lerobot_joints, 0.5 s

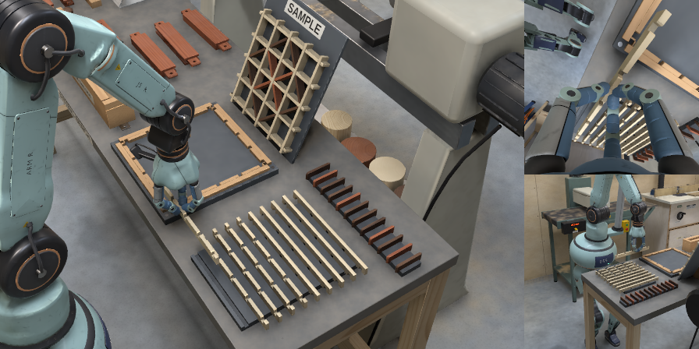R joints -14 2 136 -6 33 20, 288 73 86, 0 -2 -100, 100 -1 0, 2, tips 0 -11 146, 5 6 144, -5 6 143. Torso joints 244. Base. Camera -65 -781 1092, 38 59 -71, 84 -55 -1
{"j1.pos": -14.3, "j2.pos": 2.2, "j3.pos": 135.9, "j4.pos": -6.0, "j5.pos": 33.4, "j6.pos": 19.6, "grip.pos": 1, "thumb_x.pos": 0.0, "thumb_y.pos": -11.0, "thumb_z.pos": 145.6, "index_x.pos": 5.1, "index_y.pos": 5.9, "index_z.pos": 143.6, "middle_x.pos": -5.0, "middle_y.pos": 5.9, "middle_z.pos": 143.4, "t1.pos": 243.9, "forward.pos": 0.0, "left.pos": 0.0, "turn_left.pos": 0.0}

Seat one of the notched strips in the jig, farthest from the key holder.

{"j1.pos": -32.6, "j2.pos": 9.3, "j3.pos": 126.7, "j4.pos": -9.9, "j5.pos": 37.1, "j6.pos": 40.6, "grip.pos": 15, "thumb_x.pos": 0.0, "thumb_y.pos": 13.2, "thumb_z.pos": 129.2, "index_x.pos": -18.6, "index_y.pos": -10.4, "index_z.pos": 121.8, "middle_x.pos": 18.7, "middle_y.pos": -10.5, "middle_z.pos": 121.6, "t1.pos": 243.9, "forward.pos": -0.1, "left.pos": -0.2, "turn_left.pos": 0.0}
